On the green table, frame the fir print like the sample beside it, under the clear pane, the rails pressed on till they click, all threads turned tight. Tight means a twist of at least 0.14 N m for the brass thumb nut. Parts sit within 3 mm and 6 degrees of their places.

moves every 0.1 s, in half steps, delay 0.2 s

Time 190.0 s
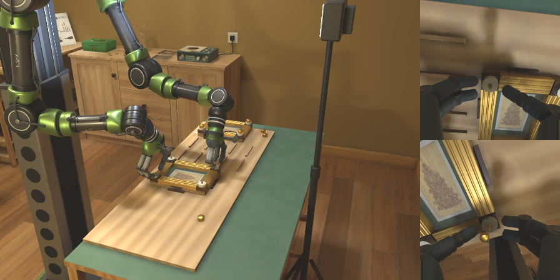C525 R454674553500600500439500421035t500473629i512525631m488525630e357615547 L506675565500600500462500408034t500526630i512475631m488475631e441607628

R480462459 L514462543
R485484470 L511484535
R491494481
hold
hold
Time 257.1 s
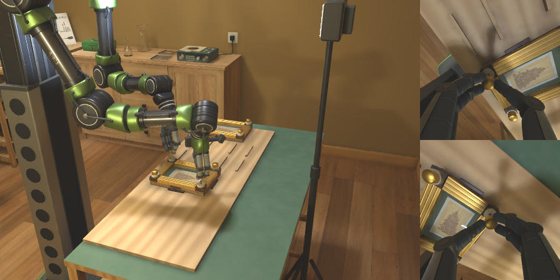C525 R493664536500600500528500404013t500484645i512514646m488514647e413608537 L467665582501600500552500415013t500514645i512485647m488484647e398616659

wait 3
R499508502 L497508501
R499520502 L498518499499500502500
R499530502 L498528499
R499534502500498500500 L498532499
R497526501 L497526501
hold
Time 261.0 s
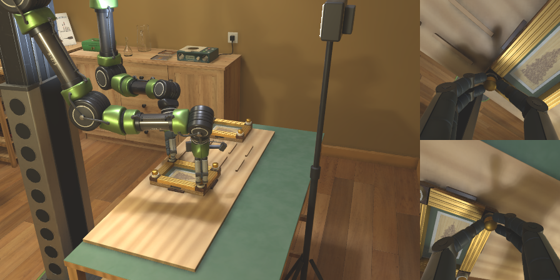C525 R493671536499600493497493400013t500483644i512512645m488514646e408610539 L467670582500600507508507401015t500518645i512487645m488486646e402616655

R497498501501666498500 L497498503499664502500t500490496i500503499m500504499
R499496502502638496500t500505498i500498499m500497499 L497498503498636504500t500495499i500501500m500502500
R499496502500592496500t500499500i500501500m500501500 L497496503498592504500t500501500i500499500m500499500
R498496504500518496500t500498500i500502500m500502500 L498498504498518504500t500502500i500498500
R498498504499442497500 L499498502499444502500
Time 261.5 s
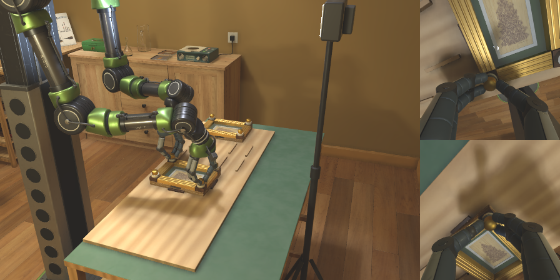C525 R493671536493600497411492455013t500483645i512512645m488513646e396614542 L466671582506600503418507444014t500517645i512488645m488486646e411616646

R498498504500384500500 L499500502502388501500
R498498504500352500500 L500498500502356501500
R499498502501340498500 L500498500500344500500t500499500
R499498502503336499500t500501500 L498498499498340499500
R499498502503336499500 L498498499498340499500
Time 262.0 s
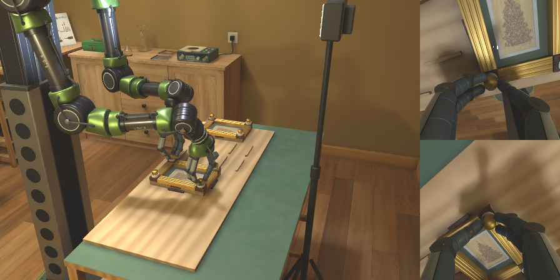C525 R493671536494600496421492440018t500480645i512514646m488515646e398613541 L466671582505600505429506430017t500520645i512486645m488485646e409616648

R499496502504338500500 L498498499498342499500t500498500
R498496504504362500500i500501501 L499498497496368498500t500499500i500497502m500498501
R498496504504406502500t500505499i500497500m500496499 L499498497496410498500t500496499i500500501m500501500
R498498504502474501500t500510496i500494498m500493497 L499498497496476498500t500491497i500503499m500504499
R499498502500550500500t500509497m500493498 L496498500498546499500t500487495i500509497m500509497
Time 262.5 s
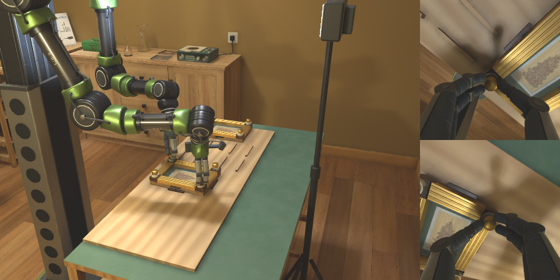C525 R493671536502600493525493403017t500481645i512515646m488515646e412608538 L467671583497600507534508406018t500520646i512485645m488485646e401616656

R500498500500608500500t500509497i500494498m500492498 L496498500500604500500t500495498i500503499m500505499
R500498500500644500500 L495498502498640499500t500495498i500502499m500505498
R500498500500658500500t500507498i500496499 L496498500498656499500t500493497i500502499m500505498
R499498502500664500500t500509497i500496499 L496498500497662501500t500490497i500503499m500505498
R499498502501666498500t500510496i500495498m500492497 L496498500497664501500t500489496i500503499m500506498
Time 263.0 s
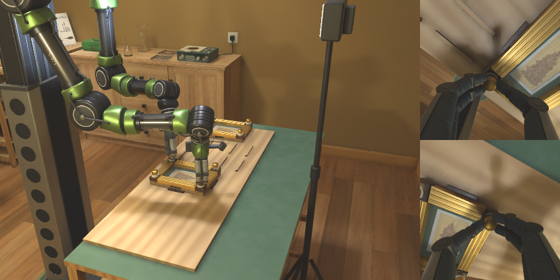C525 R493671536500600493501493400013t500483644i512512645m488514646e409610539 L467671582499600507512507401014t500518645i512488645m488487646e402616655

R499498502501666498500 L497498501497666501500t500488496i500504499
R499498502500644496500t500506498i500497499m500495498 L497496503498644504500t500494498i500502500m500503499
R499496502500602496500t500501500i500499500m500499500 L497496503498602504500t500499500i500500499m500501500
R499498502500534496500t500498500i500502500m500502500 L497496501498536504500t500501500i500499500m500499500
R498498504499456497500 L499498502499460502500
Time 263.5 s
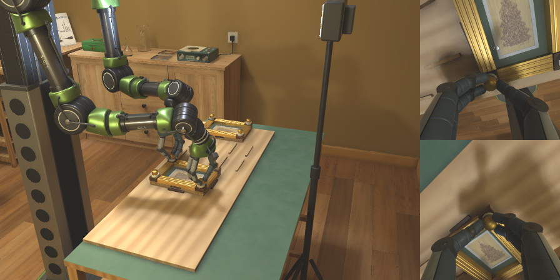C525 R493671536493600497413492452013t500483644i512512645m488513646e396614542 L466671582506600504420507441013t500518645i512488645m488487645e411616647

R497498503500394500500 L499498502500398500500
R498498504500356500500 L499498502500360500500
R498498504501340498500 L498498499499344502500
R501498503503336499500 L498498499497340501500
R499498502503336499500 L500498500497340501500
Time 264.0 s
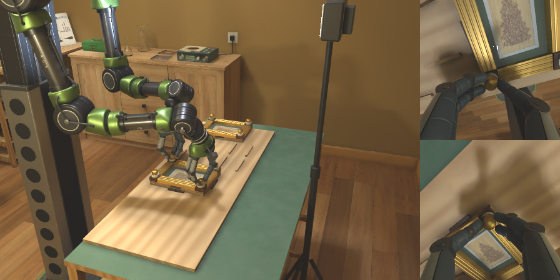C525 R493671536494600495425492435018t500480644i512514646m488515646e398613541 L466671583505600505433507426016t500520645i512487645m488486645e409616648

R499496502503338499500 L500498500498342499500t500498499
R498496504504356500500t500498501i500501501 L501498498498360499500t500500501i500497501m500498501
R498496504504398502500t500503499i500498499m500497499 L499498497496400498500t500495499i500501501m500502500
R498498504502458501500t500508497i500494498m500493498 L497498497496460498500t500490497i500505499m500506498
R499498502500534500500t500511496i500492497m500491497 L496498498498534499500t500489496i500507498m500508497
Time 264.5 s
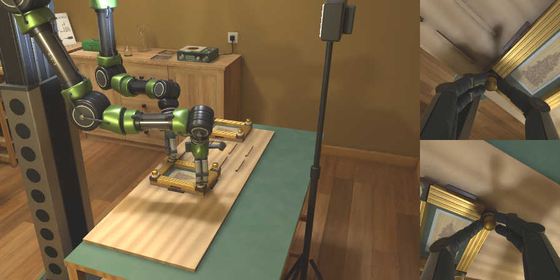C525 R493671536502600493521493403018t500480645i512515646m488515646e411609538 L467671583497600507531508405017t500520645i512487645m488485646e401616656

R499498502500596500500t500505498i500496499m500495498 L496498500501594498500t500496498i500502499m500505498
R500498500500638500500t500505499m500494498 L496498500501634498500t500495498i500503499m500505498
R500498500500656500500 L496498500498654499500t500494498
R500498500500664500500 L496498500497662501500t500492497i500504499m500505499
R499498502501666498500t500507498i500497499m500494498 L496498500497664501500t500490496i500504498m500506498
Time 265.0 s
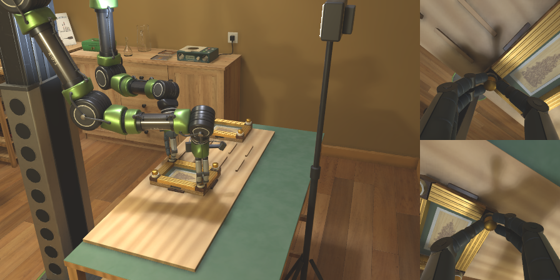C525 R493671536500600493505493400014t500483644i512512645m488514646e409609539 L467671583499600507516507402014t500518644i512488645m488487645e401616655

R499498502501666498500t500508497i500496499m500493498 L496498500497664501500i500504498m500506498
R499498502502650496500t500510496i500495498m500492497 L497498501498650504500
R501496503502606496500t500510497 L497496503498606504500
Ri500494498m500491497 L497496503500560504500
R498498504499524497500t500508497i500495498
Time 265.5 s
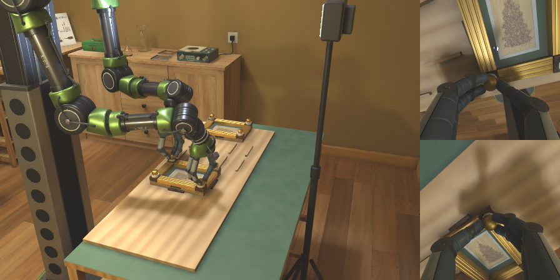C525 R493671535493600496420492441013t500483644i512512645m488513646e397614542 L466671582506600504429507430013t500518644i512489645m488487645e411616647

Rt500505499i500496499m500493498 Li500506498m500507497
R498498504
Rt500506498i500495499m500492497
Rt500508497i500494498m500491497
Rt500505498i500496499m500494498 Lt500494498i500504499m500505498
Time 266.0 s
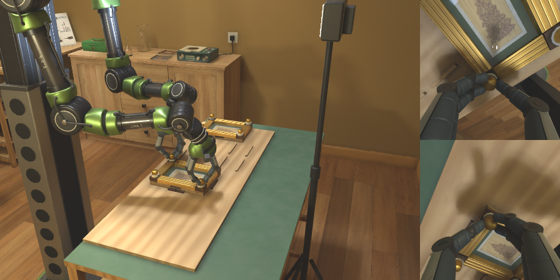C525 R493670536494600498404494473013t500483644i512513646m488514646e394614543 L466671582505600502408506460013t500517644i512488645m488487646e414616644

R498498504500502500500t500501500i500499500m500499500 L499498502500504500500t500499500i500501500m500501500
R497498503500490500500t500499500i500501500m500501500 L499498502500492500500t500501500i500499500m500499500
R497500503499446502500t500498500i500502500m500501500 L499498502501448498500
R496500500499398502500 L498500504501400498500
R497500501502360501500m500501500 L498500504500362500500
R497498501503342499500 L499500502498346499500
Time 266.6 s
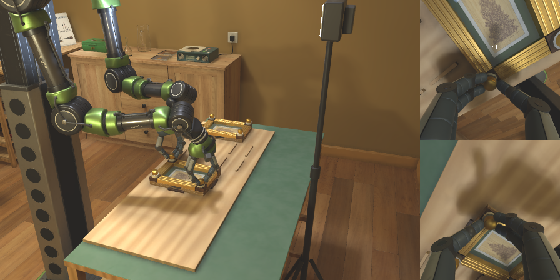C525 R493670536494600498406494468016t500482645i512514646m488515647e394614543 L466671582505600503411506456016t500519644i512487645m488485646e413616645

R499498502503336499500 L500498500498340499500
R499498502503334499500 L500498500498340499500t500497499
R499498502503336499500t500502500 L500498500498342499500
R499498502504348502500t500499501i500501501 L500498500496354498500t500502501i500500501m500501501
R498496504504390502500t500502500i500498500m500497499 L501498498497392497500t500497500i500501500m500501500
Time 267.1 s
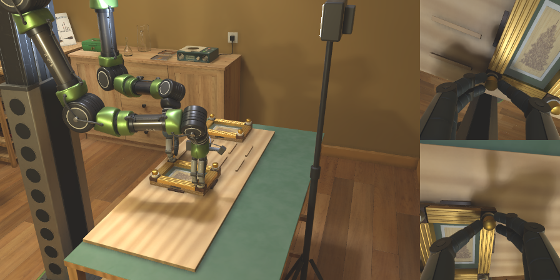C525 R493671535499600493486493401018t500480645i512515646m488516647e405611539 L466671583499600508497508400017t500520644i512487645m488486646e404616653

R498496504504444502500t500507498i500495498m500493498 L499498497497444497500t500492498i500505499m500505499
R499498502502520501500t500512496i500491497m500490497 L496498498499518497500t500487496i500508497m500509497
R497498501500582500500t500508497i500494498m500493498 L496498500498578499500t500492497i500506498m500508497
R500498500498628499500t500509497i500493498m500492497 L496498500500624500500t500494498m500507498
R500498500500650500500 L496498500498648499500t500492497
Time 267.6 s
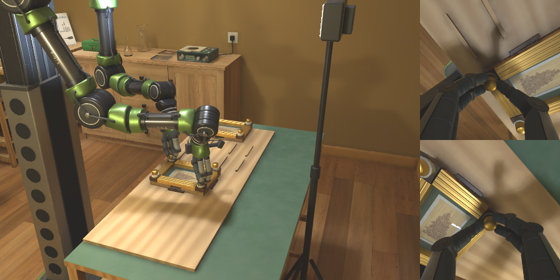C525 R493671536502600495534494406013t500483645i512512645m488513646e414607538 L467671583497600506543506410013t500518644i512489645m488487646e400616657

R500498500500660500500t500511496i500493498m500491497 L496498500498658499500t500490496i500505498
R500498500501664498500 L496498500497662501500t500488496i500506498m500507497
R499498502501666498500 L496498500497664501500
R499496502499660497500t500509497i500495498m500493498 L495498502499660502500t500491497i500505498m500506498
R499496502500624496500t500503499i500498499m500498499 L495498502499624502500t500497499i500502499m500502499
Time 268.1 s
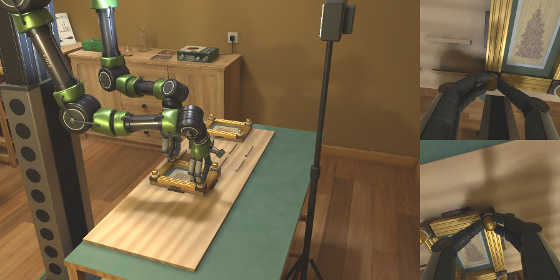C525 R493671535495600495440492420013t500482645i512511646m488512646e402612540 L467671583504600506451507413012t500518644i512490645m488488646e406616651

R499496502500572496500t500499500i500501500m500501500 Lt500501500i500499500m500499500
R499498502500494496500t500498500i500502500m500502500 L497498503501494503500t500502500i500499500m500499500
R498498504501422498500 L497498501501424503500
R497498503500372500500 L499498502501374503500
R498498504500346500500 L500498500499350502500
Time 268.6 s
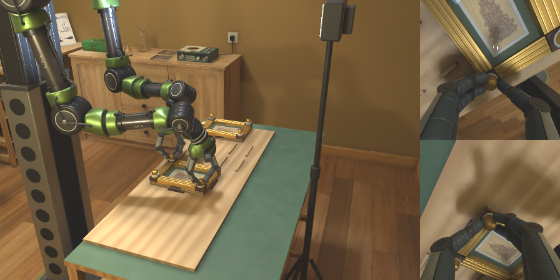C525 R493671535494600498407493465017t500480645i512513646m488515646e394614543 L466671582506600503412507453016t500520645i512488646m488486646e413616645

R499498502503338499500 L498498499497340501500
R499498502503334499500 L498498499498338499500
R499496502504336500500 L498498499498338499500t500499500
R499496502503340499500t500499501i500499501m500499501 L501498498498344499500t500502501i500499501m500500501
R498496504504376502500t500502500i500499500m500498500 L501496498497378497500t500497500i500501500m500502500
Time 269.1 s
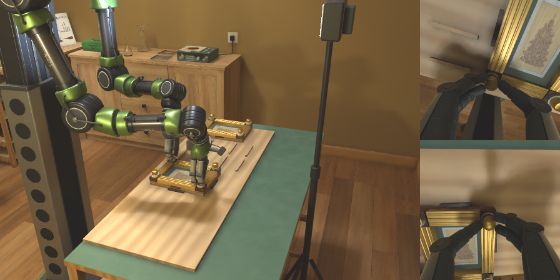C525 R493671535498600493480493402018t500479645i512514646m488515646e404611539 L466671583500600507490507401017t500521645i512488646m488487646e404616653

R498498504502424501500t500508497i500495498m500494498 Lt500492498i500505499m500506498
R498498504502498501500t500514495i500491496m500490496 L497498497497498497500t500487495i500509496m500510496
R499498502500564500500i500491497 L496498498498562499500t500493497i500505498m500507497
R500498500500616500500t500510497 L496498498500614500500i500505499m500508498
R500498500500646500500 L496496498498642499500t500494498i500504499m500507498
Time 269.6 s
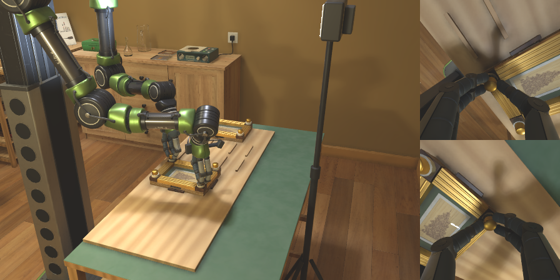C525 R493671536502600494540494409013t500482644i512512646m488513646e414607538 L467671583497600506549507413013t500519644i512490645m488487646e400616657

R500498500500658500500 L496498498497656501500t500493498m500506498
R500498500501664498500 L496498498497660501500t500492498
R499498502501664498500 L496498500497662501500t500491497i500504498m500506497
R500498500501666498500 L496496500497662501500t500490497i500505498m500507497
R500496500502636496500t500505499i500497499m500496499 L495496502499634502500t500495499i500503499m500503499
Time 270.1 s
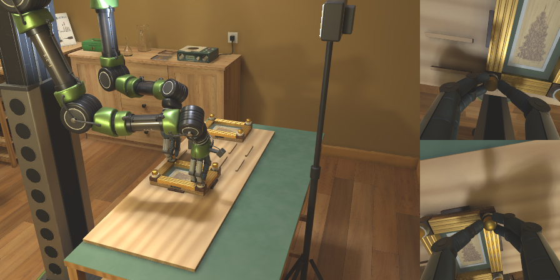C525 R493671536495600494445492417013t500482644i512511646m488512646e403612540 L467671583503600506456507411013t500519644i512490646m488489646e405616652

R499496502500592496500t500499500i500501500m500501500 L495496502499590502500t500501500i500500501m500500501
R499496502500516496500t500498500i500502500m500502500 L497498503501518503500t500502500i500498500m500498500
R498498504501442498500 L497498501501444503500
R498498504500384500500 L499500502502386501500
R498498504500352500500 L500500500500354500500
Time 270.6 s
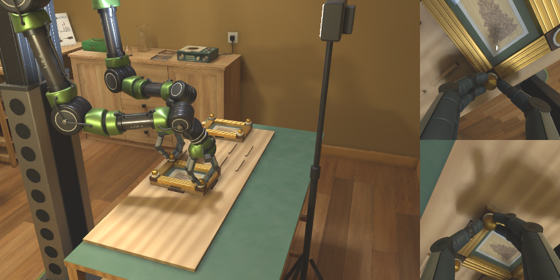C525 R493671535494600498405493470016t500481645i512513646m488515647e394614543 L466671582506600502409506458016t500520645i512488647m488487647e413616645

R498498504503338499500 L500498500500340500500t500499500
R498498504503334499500 L498498499498336499500i500501500
R499498502504334500500 L498498499498338499500t500498500
R499498502503338499500 L500498500497340497500
R499496502504364500500t500501500m500499500 L501496498497366497500m500501500
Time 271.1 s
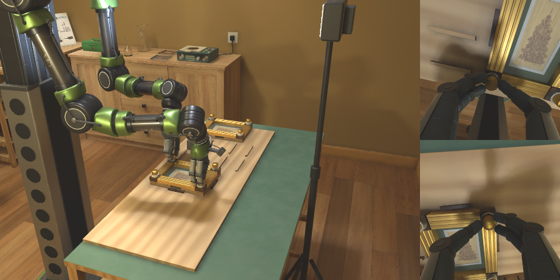C525 R493671536498600493473493404018t500480645i512514646m488514646e403612540 L466671583500600508484508402017t500521645i512488646m488487646e405616652

R498496504504408502500t500506499i500496499m500496499 L502496496495410496500t500494498i500504499m500505499
R498496504502474501500t500511496i500492497m500492497 L499496497497474497500t500489496i500507497m500508497
R499498502500546500500t500511496i500492497m500492497 L498498499498544499500t500489496i500508497m500509496
R500498500500602500500t500510496i500491497m500491497 L498498499500600500500i500508497m500510496
R500498500500638500500 L498498499498636499500
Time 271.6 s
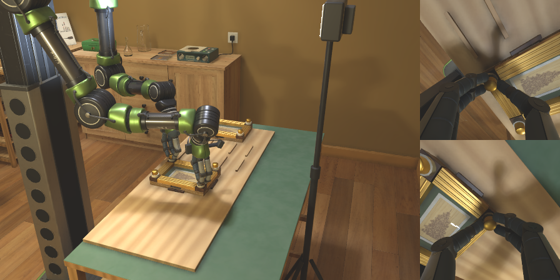C525 R493671536502600495539494408013t500482644i512512646m488513646e414607538 L466671583497600505548506412013t500519644i512490645m488487646e400616657

R500498500500656500500 L496498498498654499500t500490497
R499498502500664500500i500493498 L496498498496660500500i500506498
R499496502501666498500 L496496500497662501500
R500496500501666498500 L496496500497662501500
R500496500500646496500 L496496500499646502500
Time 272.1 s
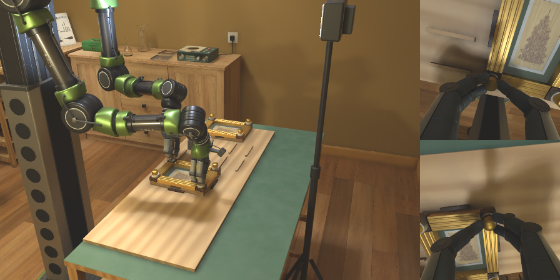C525 R493671536495600494451492413013t500482644i512511646m488512646e404612540 L467671583503600507462507408012t500519644i512491645m488489645e405616652

R501496503500602496500 L496496500499600502500
L495496502499554502500
hold
L497498503
L499498502502502501500i500508497
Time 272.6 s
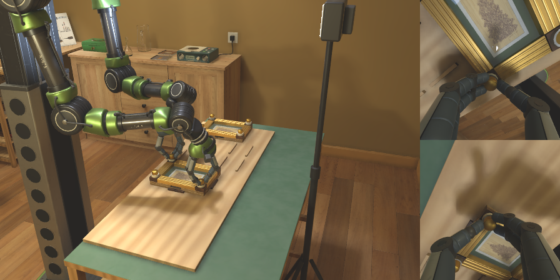C525 R493671536494600498404493471013t500482644i512511646m488512646e394614543 L466671582506600502409506459012t500519644i512490646m488488646e413616645

hold
hold
hold
R498498499500502500500t500506498i500496498m500495498 L497498503500500500500t500494498i500505498m500505498
R498498499500498500500t500501500i500499500m500499500 L497498503500496500500t500499500i500501500m500501500
R497498501500458500500t500499500i500501500m500501500 L497498503500456500500t500501500i500499500m500499500
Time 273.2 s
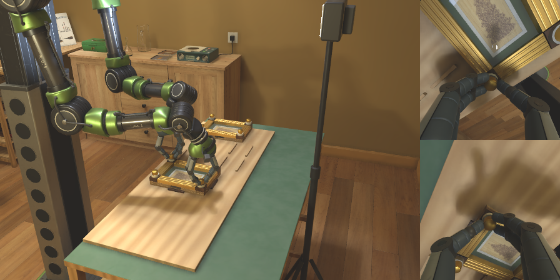C525 R493671536494600498404494473013t500482644i512511646m488512646e394614543 L466671582505600502408506461012t500519644i512490646m488488646e414616644

R499498502500408500500t500499500i500501500m500501500 L497498501501408498500t500502500i500498500m500499500
R498498504500364500500 L497500501501366498500
R498498504502344501500 L497500501500346500500
R498498504503336499500 L497500501500338500500
R498498504504334500500 L498498499498336499500
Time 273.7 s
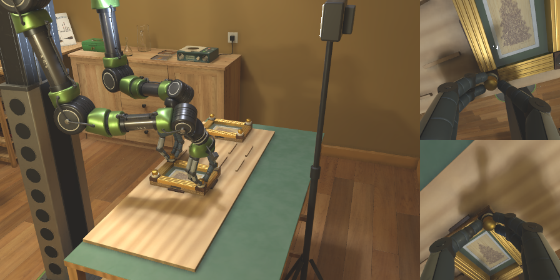C525 R493671536494600495426492433017t500480645i512513646m488514646e397614542 L466671583504600505433507426017t500521645i512487646m488487646e410616647

R499498502504336500500t500501499 L501498498498336499500
R499496502504344500500t500498500i500501500 L501496498497346497500t500501500m500499500
R497496503504380502500t500503499i500497499m500497499 L502496496495382496500t500498499i500502499m500502499
R497496503502430501500t500508498i500494498m500493498 Lt500493498i500505498m500505498
R497498503502504501500t500512497i500491497m500491497 L497498497496504498500t500488497i500509497m500509497
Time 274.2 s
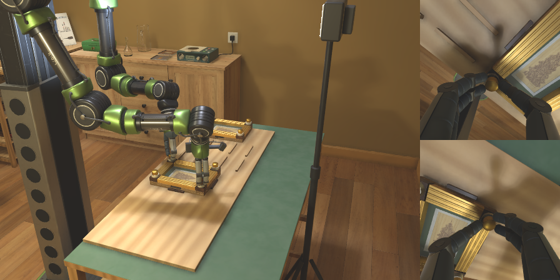C525 R493671536502600493523493403018t500479644i512513646m488514646e410609538 L466671583497600508533508406018t500522645i512487646m488486646e401616656

R499498502500570500500i500491497 L496498498498568499500t500492498i500507498m500508498
R499498502500620500500i500491497m500491497 L496498500500618500500t500495499i500505499m500507498
R500498500500648500500i500491497 L496498498498644499500
R500498500500660500500 L496498498498656499500t500494498m500505498
R500498500501664498500 L496498498497662501500t500492497m500505498
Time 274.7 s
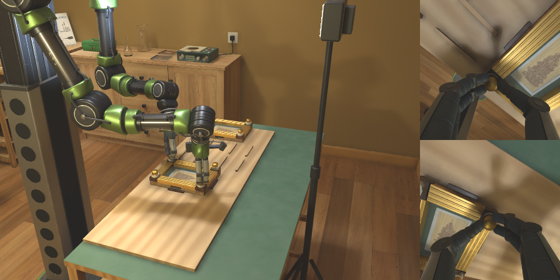C525 R493671536500600493505493400013t500482644i512511646m488512646e411609538 L466671583499600507515507401013t500519645i512490646m488488646e401616656

R499498502501666498500 L496498500497664501500t500493497i500504498
R499498502499664497500i500493497m500493497 L496498500499662502500
R499498502502632496500t500504499i500497499m500497499 L495498502499630502500t500497499i500502499m500502499
R501498503500584496500t500499500i500501500m500501500 L495496502499584502500t500501500i500500501m500499500
R499498502502508496500t500498500i500502500m500502500 L497498503499508502500t500502500i500499500m500498500
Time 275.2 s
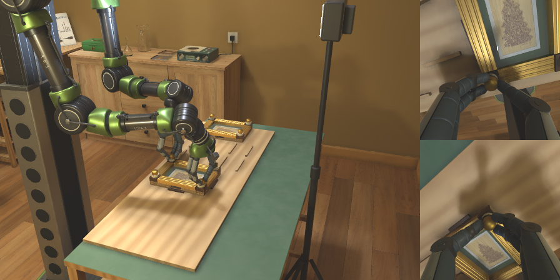C525 R493671536493600497414492450013t500482644i512511646m488512646e397613542 L466671582506600504421507439013t500519644i512490646m488488646e410616648

R499498502500434500500 L497498501501436503500
R497498501500380500500 L500500500502382501500
R498498504500350500500 L500500500502352501500t500499500i500501499
R498498504503338499500 L500498500500340500500t500497501
R498498504503334499500 L498498499498336499500
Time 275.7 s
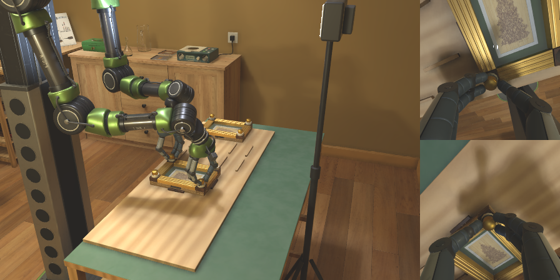C525 R493671536494600496422492438017t500479645i512513646m488514646e396614542 L466671583505600505429507430017t500521644i512488646m488486646e411616647

R499496502504336500500 L498496499496336498500t500496500
R499496502504338500500t500498501i500500501 L501496498496340498500t500499500i500499500
R498496504504368500500t500501500i500499500m500499500 L502496496495368496500t500497499i500501500m500501500
R498498504502412501500t500506498i500495498m500495498 L503496497495412496500t500492497i500504498m500505498
R498498504502482501500t500512496i500491496m500491497 L501498498495480496500t500487495i500508497m500508497
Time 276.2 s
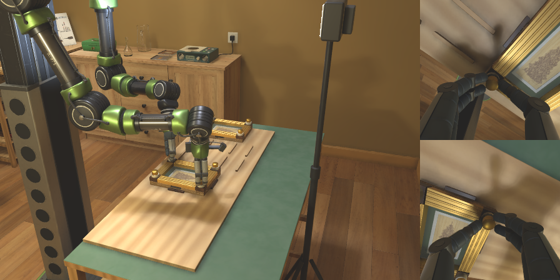C525 R493671536501600493518493402019t500478645i512514646m488514646e410609538 L466671583497600508527508404017t500521646i512488646m488486646e401616655

R499498502500552500500t500509497i500492497m500493498 L498498499498550499500i500509497m500508497
R499498502500608500500 L496496500498604499500t500491497i500506498m500507498
R499498502500642500500t500505499i500495499m500495499 L496496500498638499500t500493498i500505499m500505499
R499498502500658500500 L496496500498654499500t500491497i500505498m500506498
R499498502501662498500m500495498 L496498498498660499500t500489496i500506498
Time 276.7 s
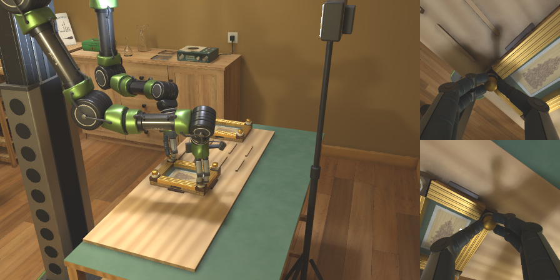C525 R493671536500600493511493401013t500482644i512512646m488512646e411609538 L466671583498600507521507402013t500519645i512490645m488488646e400616656

R499498502501664498500t500508498i500495498 L496498500497664501500m500506497
R500498500501666498500t500509496i500494497m500494497 L496498500497664501500t500488496
R502498501502644496500t500505499i500497499m500497499 L497496501498644504500t500494498i500504499m500504499
R502498501500602496500t500501500i500500501m500500501 L497496501498600504500t500499500i500501500m500501500
R501496503500534496500t500498500i500502500m500502500 L497496501501534503500t500502500i500499500m500499500
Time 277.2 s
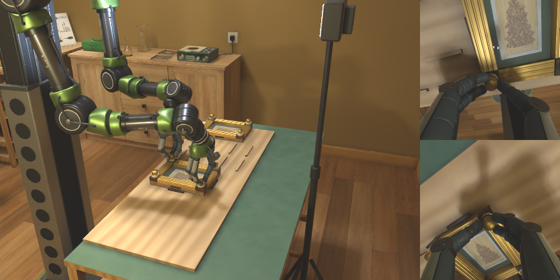C525 R493671536493600496417492444013t500481644i512511646m488511646e398613541 L466671583506600504425507434013t500519645i512489646m488488645e409616649

R499498502501456498500 L497498501501456503500t500502500i500499499m500499500
R498498504500394500500 L497500501502396501500
R498498504500356500500 L499500502500360500500
R498498504501340498500 L498498499500344500500
R498498504503334499500 L498498499498338499500
